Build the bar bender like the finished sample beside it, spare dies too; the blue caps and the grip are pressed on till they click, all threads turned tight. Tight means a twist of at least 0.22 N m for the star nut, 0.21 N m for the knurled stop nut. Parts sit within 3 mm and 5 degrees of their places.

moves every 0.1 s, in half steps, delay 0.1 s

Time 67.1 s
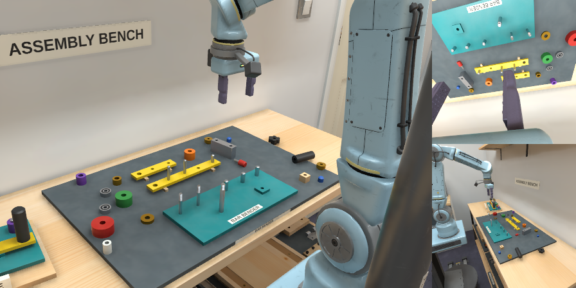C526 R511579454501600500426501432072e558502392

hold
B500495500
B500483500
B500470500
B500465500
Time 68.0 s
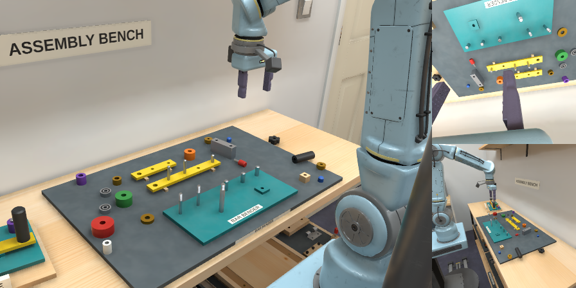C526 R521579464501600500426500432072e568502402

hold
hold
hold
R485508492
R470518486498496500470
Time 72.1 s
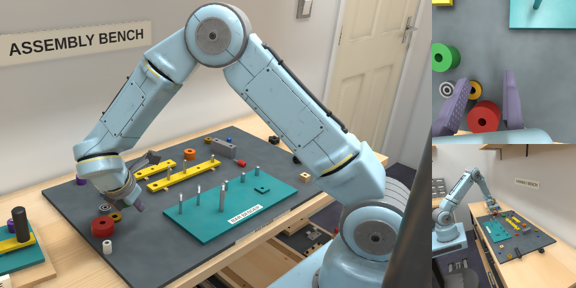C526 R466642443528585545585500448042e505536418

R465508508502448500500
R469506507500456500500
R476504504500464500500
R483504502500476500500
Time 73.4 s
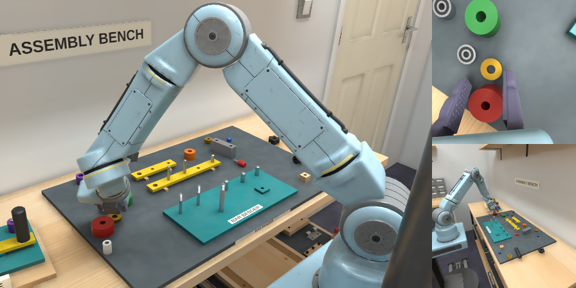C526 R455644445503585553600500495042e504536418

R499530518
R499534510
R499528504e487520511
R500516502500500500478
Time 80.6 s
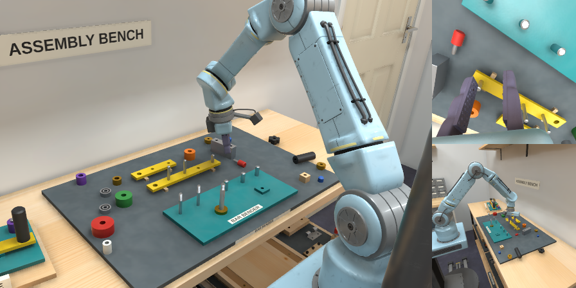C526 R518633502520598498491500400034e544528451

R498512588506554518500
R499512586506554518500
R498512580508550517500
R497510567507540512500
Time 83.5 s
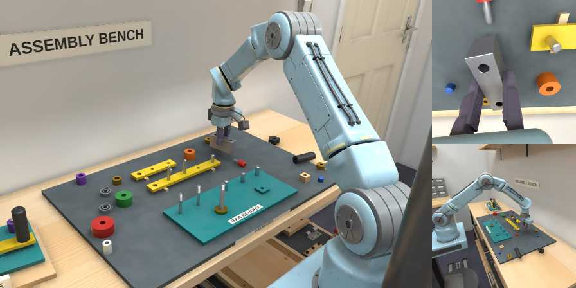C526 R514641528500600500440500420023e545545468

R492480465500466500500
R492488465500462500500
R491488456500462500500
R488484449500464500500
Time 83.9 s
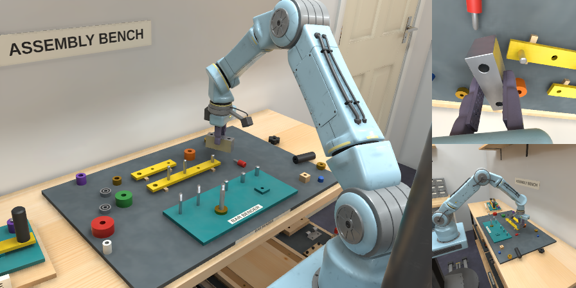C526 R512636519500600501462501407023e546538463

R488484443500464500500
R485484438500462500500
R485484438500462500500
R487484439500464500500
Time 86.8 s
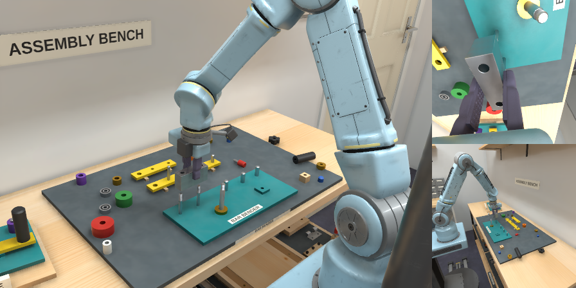C526 R496628455500600501568501426023e547516434

R500520498
R500526500
R500532500
R500526500
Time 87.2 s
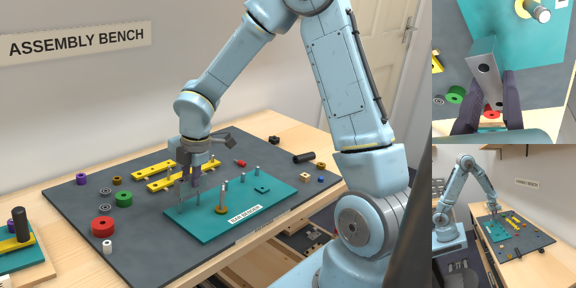C526 R496633454500600500568500426023e544518436

R500516500
R502506500
hold
hold
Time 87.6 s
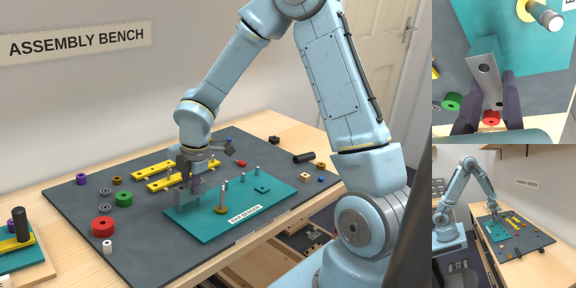C526 R496637454500600500568500427023e542520438

R500512500
R500526502
R500534502
R502530500
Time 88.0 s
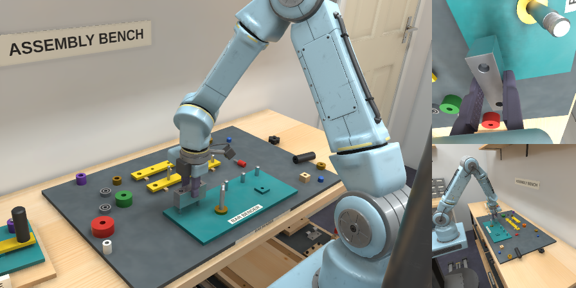C526 R496640454500600500568500427023e540521439

R502522500
R500512502
hold
hold
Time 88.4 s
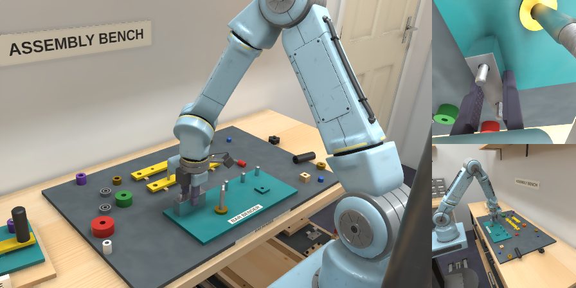C526 R496645454500600500568500427023e537524441

R502502500500500500510
R502502500500500500507
hold
hold
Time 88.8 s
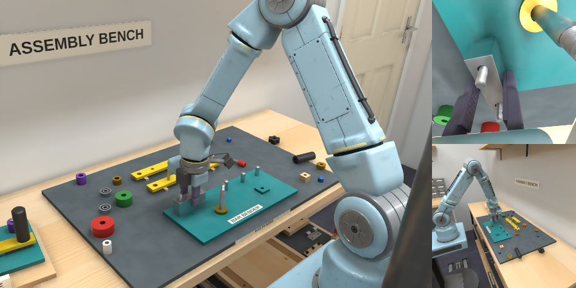C526 R496645454500600500568500426030e537524441

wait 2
R500496498
R500478498
R501458502
R503440521
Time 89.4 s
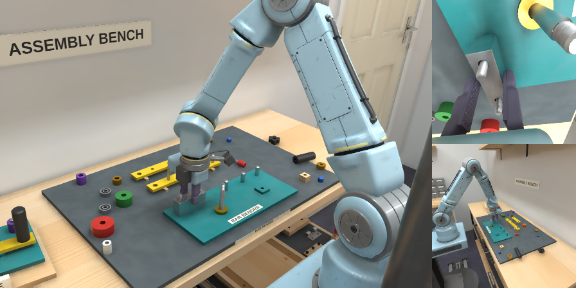C526 R496642454500600500568500427030e538523440

R505436545500500500507
R510456573
R513484594
R512504606
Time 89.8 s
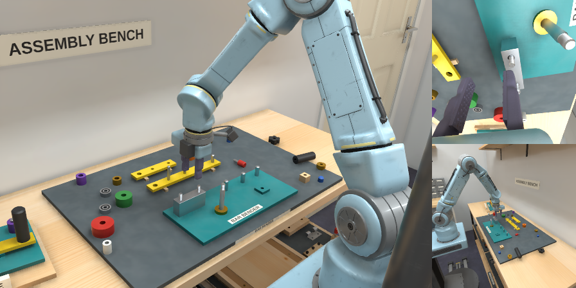C526 R498631466500600501568501426037e547519440

R513514604
R513516604
R514516607
R513516604
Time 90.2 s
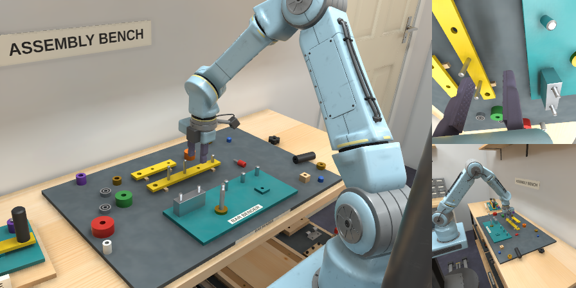C526 R501634489500600500568500426037e549526452

R512516606
R513516604
R513514604
R513516604
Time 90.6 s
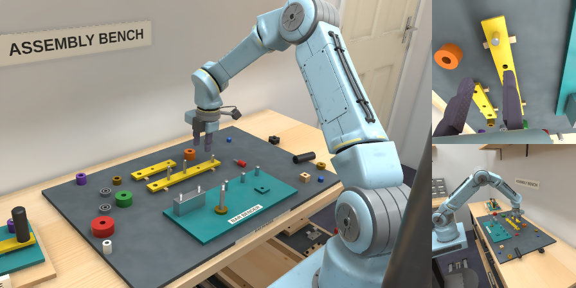C526 R504637511500600500568500426037e551537464

R512516606
R512516606
R511514602
R512514592500502500500
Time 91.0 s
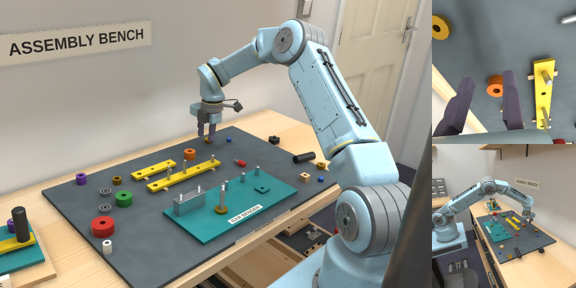C526 R506641534500600500568500426037e550551474

R509512577
R505508553
R503504530
R501500513
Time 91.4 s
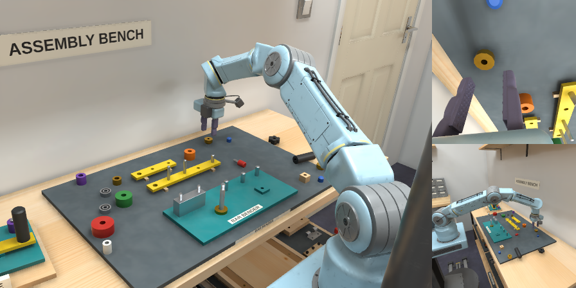C526 R508643549500600500567500426037e548567481

hold
hold
hold
R497502503
R495508505
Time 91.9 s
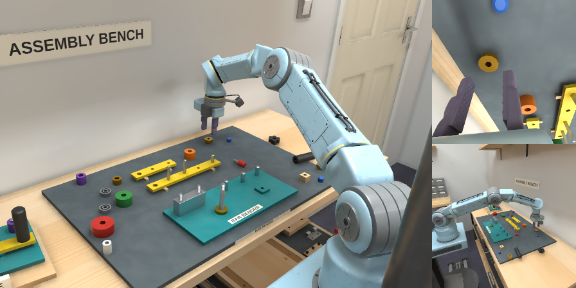C526 R508643550500600500567500426037e547568482

R497518505500498502500
R500526506
R503536505
R501538502
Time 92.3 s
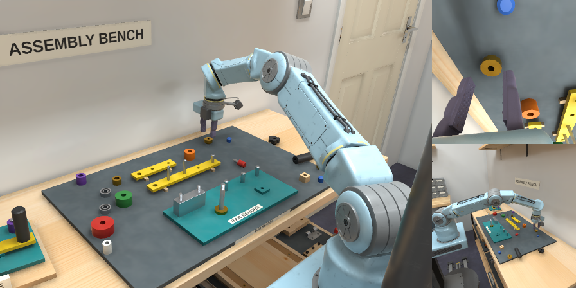C526 R508647551500600500568500426037e547572483

R502530500
R500516502500500500478
R498506501
R497502503
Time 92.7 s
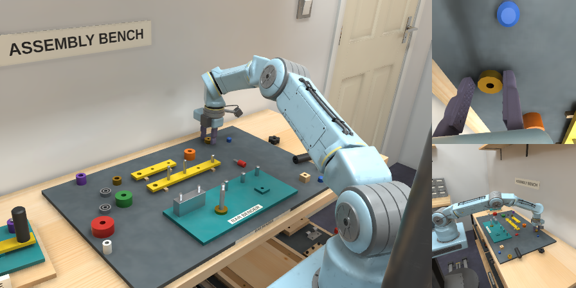C526 R508653551500600500568500426035e546575484

hold
hold
hold
R499482487
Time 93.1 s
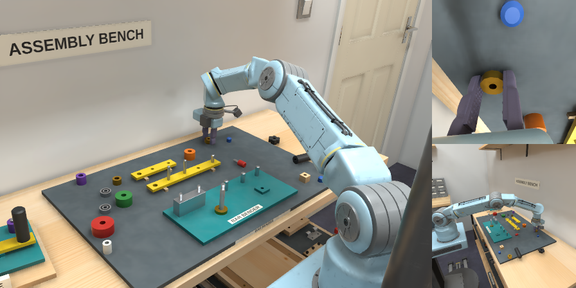C526 R508653552500600500568500426025e546576484

R497466472
R495460447502490500500
R493466424500480500500
R493468405500474500500
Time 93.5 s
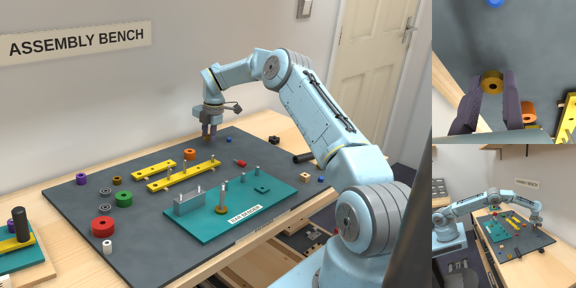C526 R507648546499600500570501428025e548566481

R492472401500472500500
R491474397498472500500
R489474396498474500500
R489476398500474500500e513438458
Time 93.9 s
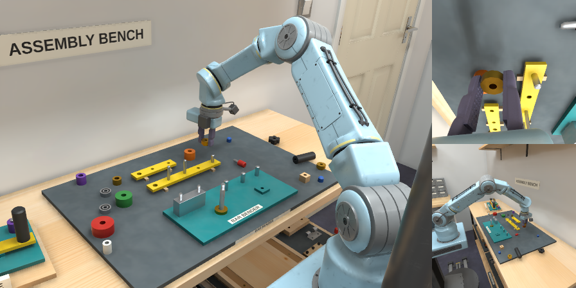C526 R505641525499600500583501444025e552548472

R491476397500474500500e511442457
R491474399500476500500e508446454
R491474399499476498500
R491476397499474498500
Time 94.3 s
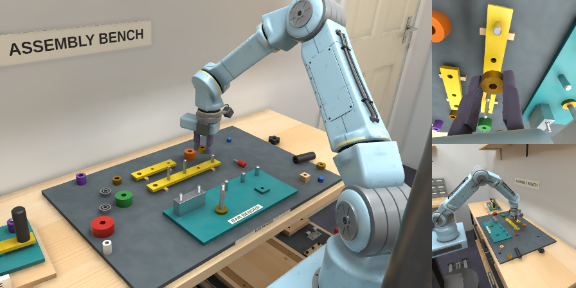C526 R503636503499600500592501461025e554534463

R489476396500474500500
R491476399500472500500
R491476399500470500500
R492482409498474500500
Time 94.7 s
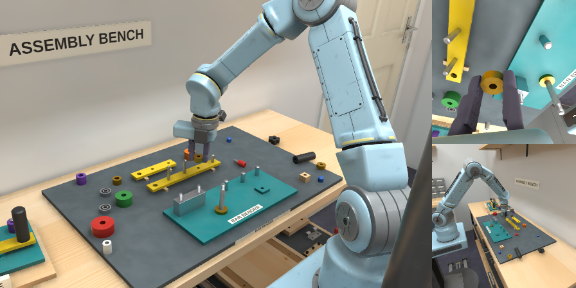C526 R501631480500600500598500480025e555524451

R494490420498480500500
R494500445500488500500
R494506466
R498508485
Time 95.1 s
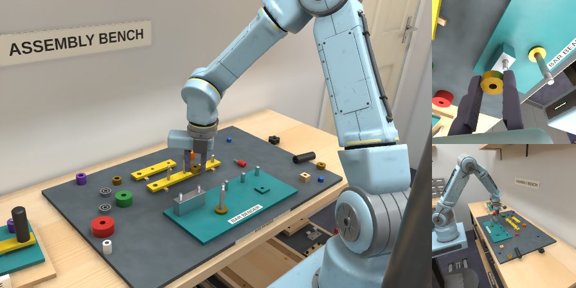C526 R499628463500600500600500496025e554519443

R500506494
hold
hold
hold
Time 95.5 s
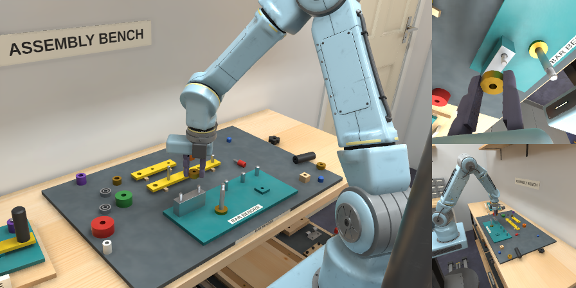C526 R499630461500600500600500496025e553519443

R512510501
R520520501
R516524502
R506524501
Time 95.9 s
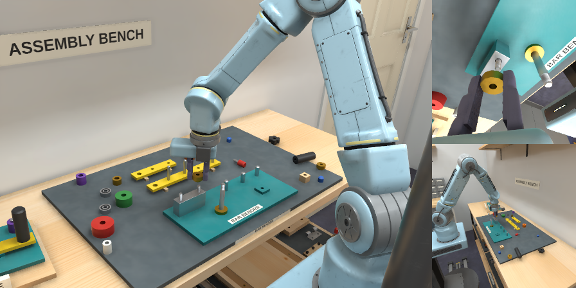C526 R502632461500600500600500495025e553519444

R502522500
R500520500
R500522500
R500528500
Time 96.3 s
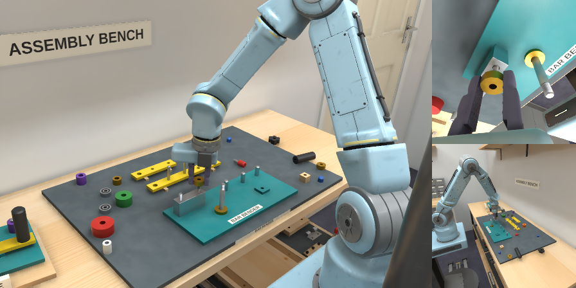C526 R502635461499600500600501496025e552521446

hold
R500524498
hold
hold
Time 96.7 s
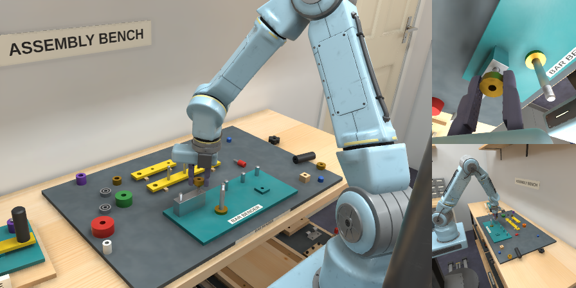C526 R502636461498600500600502495025e552521446

R502508492
R502496484497500495500
R501488482
R501490473499498498500
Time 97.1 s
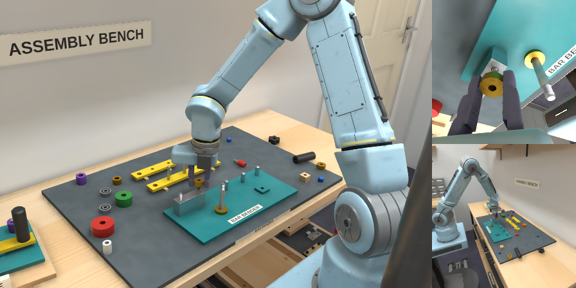C526 R502636461500600500600500495025e551521445

hold
hold
hold
hold
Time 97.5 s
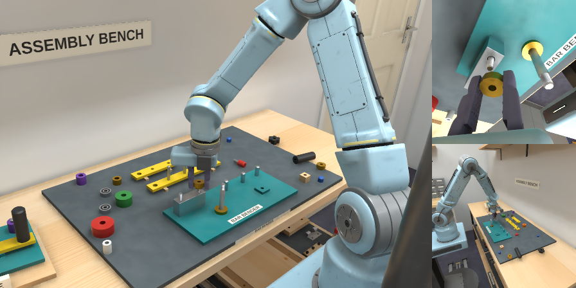C526 R502635457501600499600499496025e551520444

R496490499506500501500
R494482500512500501500
R492482500516500502500
R491490502516500502500
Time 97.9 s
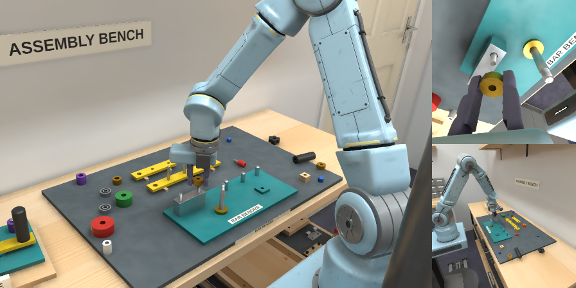C526 R501633458501600505600500496025e551518441

R494500500510500501500
R498508500
R500506500502500500500
R500502500
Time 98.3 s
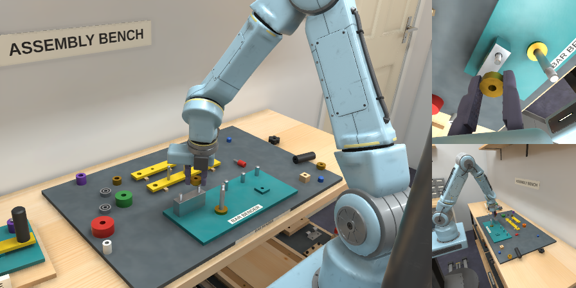C526 R500633458500599511600500496025e548517437

hold
hold
R507500512
R512504524
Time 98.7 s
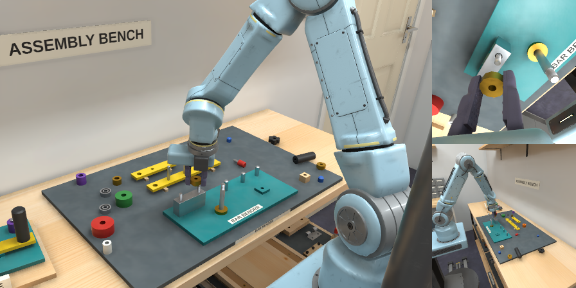C526 R500633458500599512600501496025e548517437

R509512521
R504518507
R500520500
R500520500
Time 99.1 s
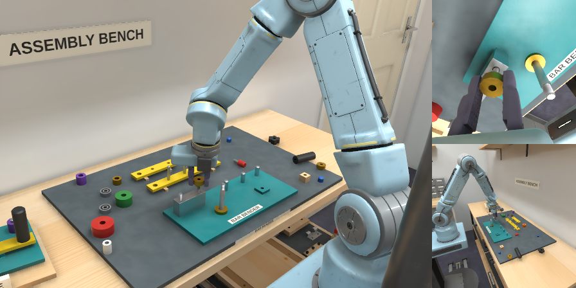C526 R502636461500599512600501496025e548518439

R500518502
R500516500
hold
hold
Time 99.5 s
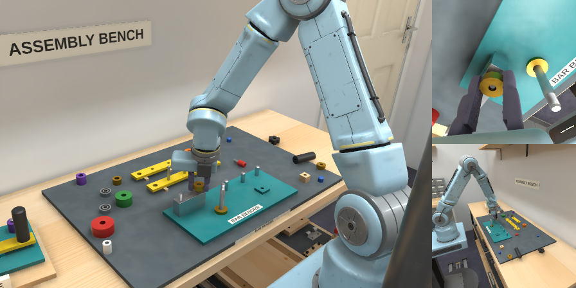C526 R502639461500599512600501496025e545520441

R499506496500540500500
R498504491500582500500
R497504489500604500500
R494502490500602502513
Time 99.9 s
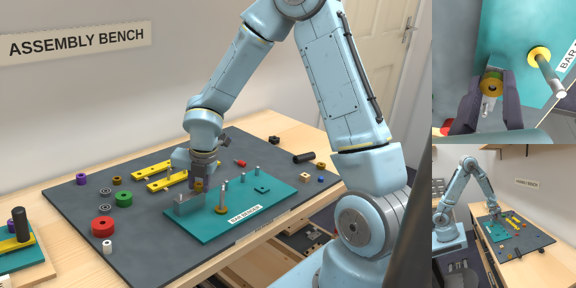C526 R502639460504599511591501458025e543520439

R496502493500566502500
R499502498500524500500
hold
R496500499498500501500
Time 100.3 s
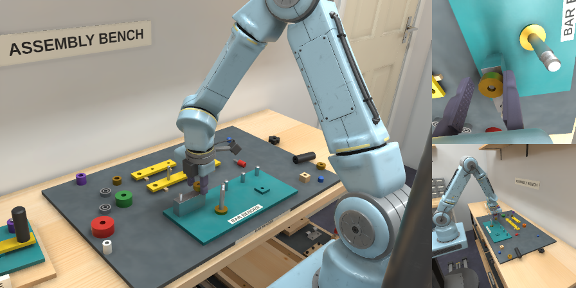C526 R502639459508599508568501426038e539520436

R486498490489500510500
R475496485483500516500
R469496494488500514500
R467498506
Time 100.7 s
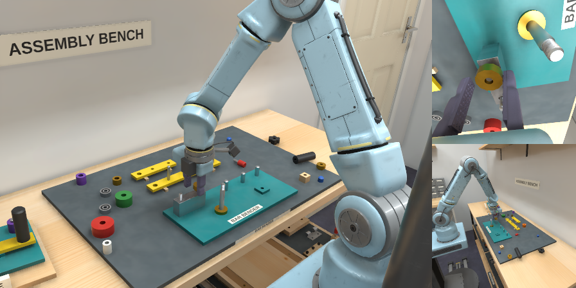C526 R499639456502600500567499426038e541521439

R470498521
R480500528
R493500529
R505500530
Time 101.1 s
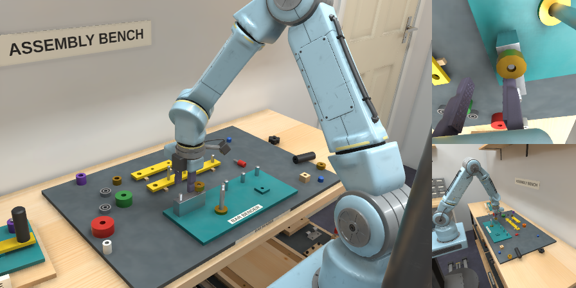C526 R493639460500600500568500426038e540523442

R517500531500500500500
R527500525
R533500515
R534500505
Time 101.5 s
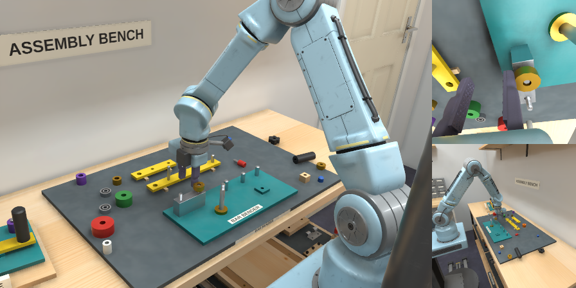C526 R496639466499600500568500426038e543524445

R535500490
R531500477
R518500470
R508500467
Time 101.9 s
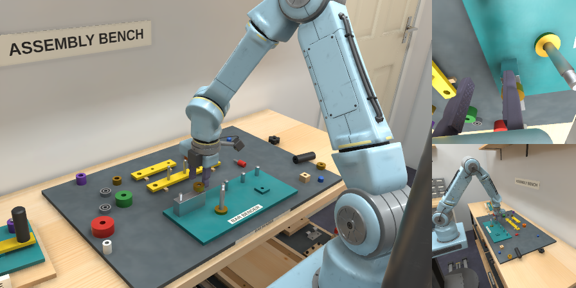C526 R503639465500600500567500426038e546522444

R492500467
R479500470
R472500474
R470500482
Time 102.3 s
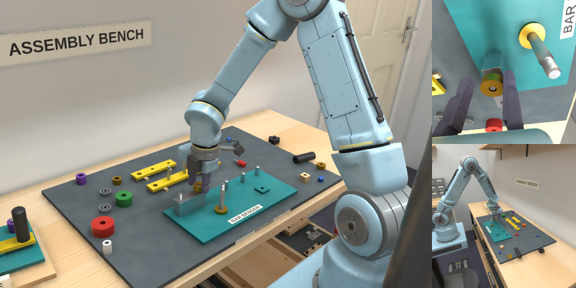C526 R501639458500600500568500426038e545520441

R467500494
R467500506
R472500520
R481500526
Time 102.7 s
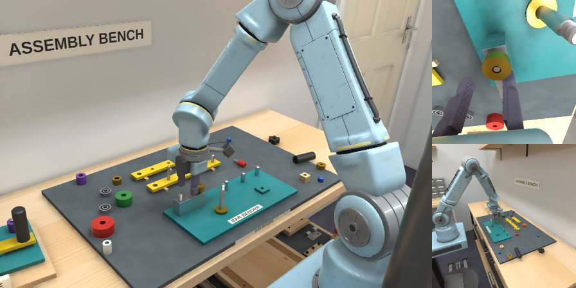C526 R495639457500600500568500426038e541522441

R493500529
R505500530
R517500529
R527500523
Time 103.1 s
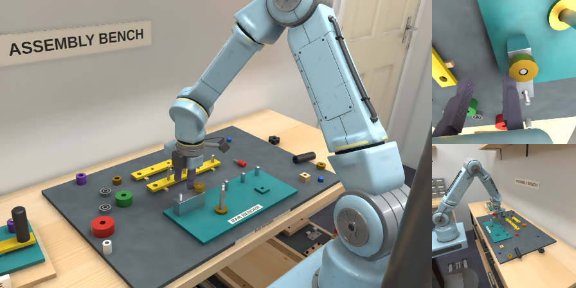C526 R494639464500600500568500426038e541524444

R531500514
R534500505
R534500490
R531500477
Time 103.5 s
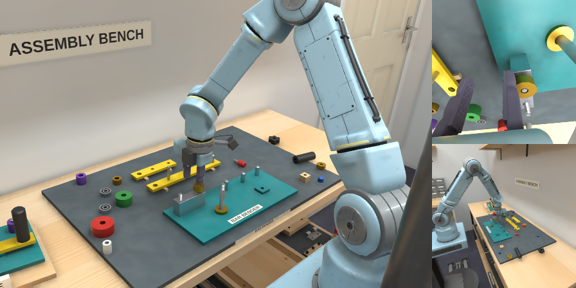C526 R500639467500600500567500426038e545523445

R520500470
R508500467
R492500465
R479500468
